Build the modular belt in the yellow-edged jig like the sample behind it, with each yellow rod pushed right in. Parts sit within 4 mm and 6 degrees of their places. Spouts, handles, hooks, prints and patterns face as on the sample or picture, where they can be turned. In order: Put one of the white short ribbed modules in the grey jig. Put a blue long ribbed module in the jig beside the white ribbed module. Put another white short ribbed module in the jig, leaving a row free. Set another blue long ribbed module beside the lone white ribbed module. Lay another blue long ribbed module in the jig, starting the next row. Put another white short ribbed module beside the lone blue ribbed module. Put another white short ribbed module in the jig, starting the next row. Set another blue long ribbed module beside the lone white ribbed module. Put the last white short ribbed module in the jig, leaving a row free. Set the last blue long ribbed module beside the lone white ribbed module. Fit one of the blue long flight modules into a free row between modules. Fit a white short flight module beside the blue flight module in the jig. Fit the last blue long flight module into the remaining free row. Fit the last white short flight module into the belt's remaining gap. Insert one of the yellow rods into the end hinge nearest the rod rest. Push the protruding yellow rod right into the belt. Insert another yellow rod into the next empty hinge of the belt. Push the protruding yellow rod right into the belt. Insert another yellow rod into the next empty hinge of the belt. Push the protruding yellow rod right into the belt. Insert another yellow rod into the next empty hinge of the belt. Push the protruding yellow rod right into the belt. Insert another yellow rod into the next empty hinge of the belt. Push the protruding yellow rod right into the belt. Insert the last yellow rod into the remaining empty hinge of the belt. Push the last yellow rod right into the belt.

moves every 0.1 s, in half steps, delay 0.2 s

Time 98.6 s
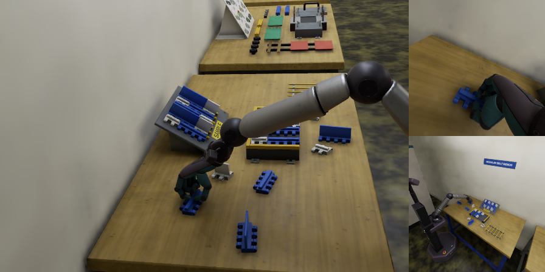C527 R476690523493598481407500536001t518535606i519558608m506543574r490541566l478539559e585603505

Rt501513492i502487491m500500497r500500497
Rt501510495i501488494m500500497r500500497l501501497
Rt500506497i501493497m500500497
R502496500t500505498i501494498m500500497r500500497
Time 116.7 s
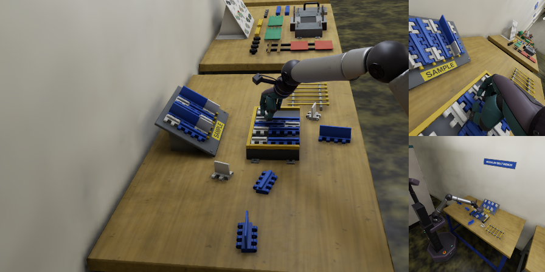C527 R537673609479598497476498597007t517532606i518563608m507543574r490540566l478540560e604592514

R484498377500452500500
R486498377500452500500
R486500375498452500500
R486500375498454498500
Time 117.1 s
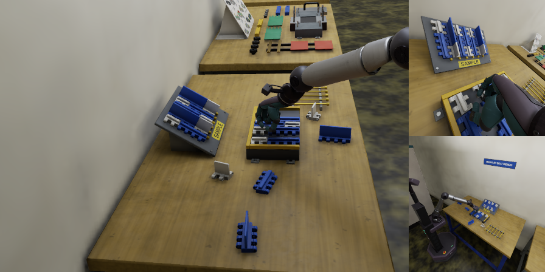C527 R534673587481598491449498586007t517532606i518563608m507543574r490540566l478540560e615584510

R484504377498454498500
R484508377498452500500
R483518379498452500500
R485526383498454500500
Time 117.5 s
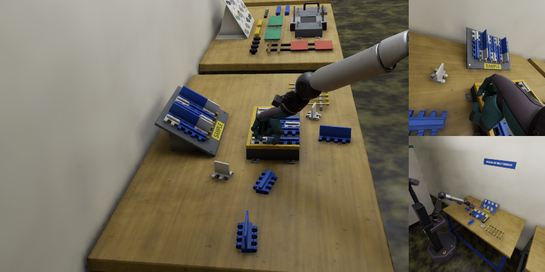C527 R532674568485598486429499571007t517532606i518563608m507543574r490540566l478540560e621581508

R487534399498462500500
R493536431498474500500
R497530461500486500500
R500516484500494500500
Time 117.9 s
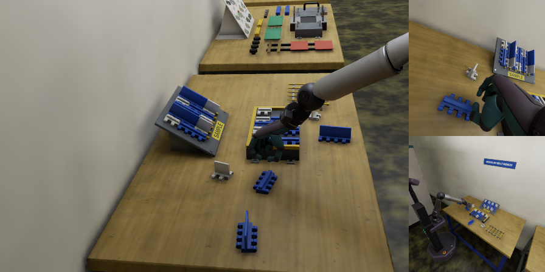C527 R529679545490598482412500547007t517532606i518563608m507543574r490540566l478540560e625581510

hold
hold
hold
hold
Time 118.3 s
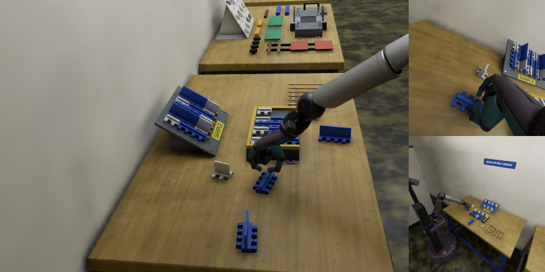C527 R529682542491598481410500543007t517532606i518563608m507543574r490540566l478540560e625581511

R502500500
R502500502
hold
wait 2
R502512498
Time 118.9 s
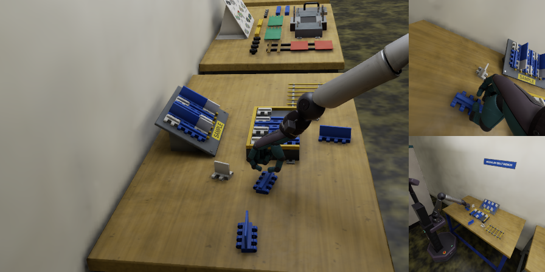C527 R529682543491598481410500543007t517532606i518563608m507543574r490540566l478540560e625582511

R502524498
R502534498
R500532498
R502526498500498500500
R502518498
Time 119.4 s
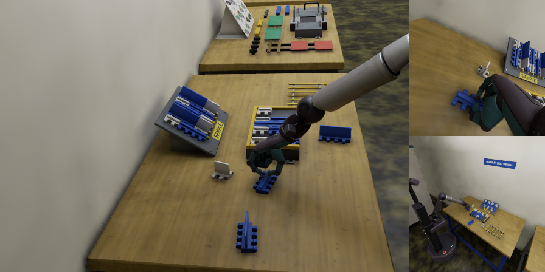C527 R529686542491598481410500543007t517532606i518563608m507543574r490540566l478540560e623583514

R502508500
hold
hold
hold
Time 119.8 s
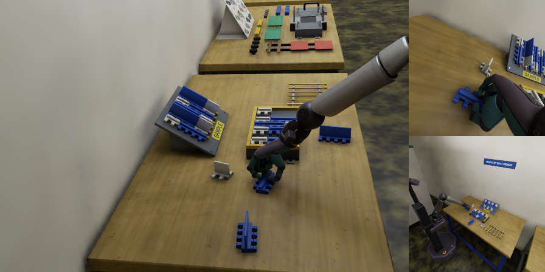C527 R529690542491598481409500542007t517532606i518563608m507543574r490540566l478540560e623584515

Rt500504500i500495500
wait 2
Rt500502500i500497500
Rt501501499i501496498
Rt501510494i502488493m500500498r500500498l501500498
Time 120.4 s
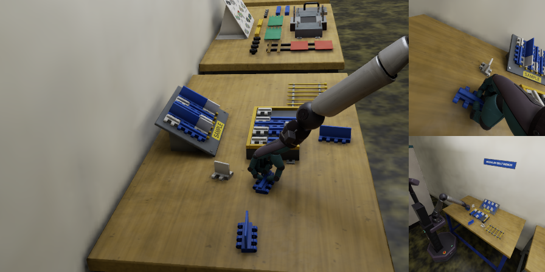C527 R529689542491598481409500542001t517535606i518559608m507543574r490540566l478540560e622584515

Rt502518489i504483488m500500497r500500497
Rt502516490i504485490m500500497l501500497
Rt502516491m500500497r500500497
Rt501514492i503485492m500500497r500500497l501500498
Rt501513493i503486493m500500497l500500498
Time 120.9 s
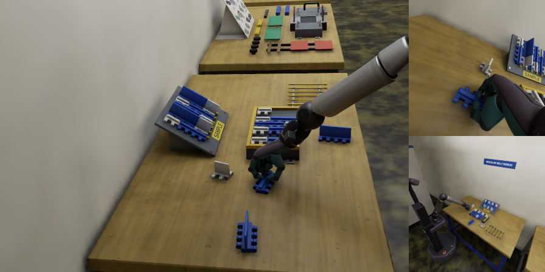C527 R529690542491598481409500542000t518536606i518558607m507543571r490540563l479540557e622584515

Rt501512493i503488493m500500497r500500497l500500498
R502496500t501511494i502489494m500500497l500500498
R502488500t501509495i502491495m500500497r500501497l500501498
R502472500500502500500m500500497l500501498
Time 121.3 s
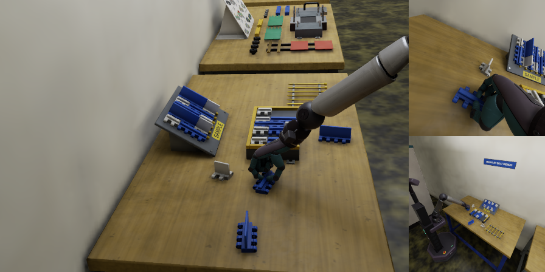C527 R529689542491598481409500542000t518535606i518557608m507543567r490540560l479540555e623584515

R503454504t500507496i501492495m500501498l500501498
R510440519500508500500i501493496m500501498r499501498l500501498
R517434541500516500500t500506497m500501499
R524432566500526502500r499501499l500501499
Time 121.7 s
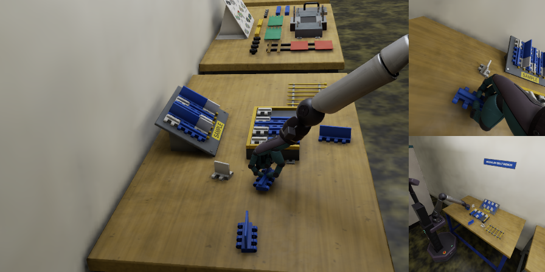C527 R529684543491598481410500543000t518535606i518557608m507544564r491541557l479541552e624582512

R531438585500534502500i501494496r500502499
R536452599500540502500
R539464606500542500500
R540478610502544500500
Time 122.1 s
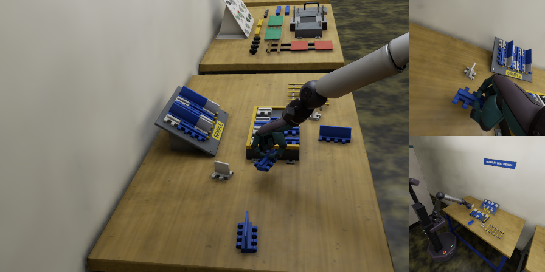C527 R533673555487598483418499557001t518535606i518557608m507545563r490543556l478542551e627579506

R540488610502544500500
R540494610502544500500
R538496610502542500500
R540498608502542500500
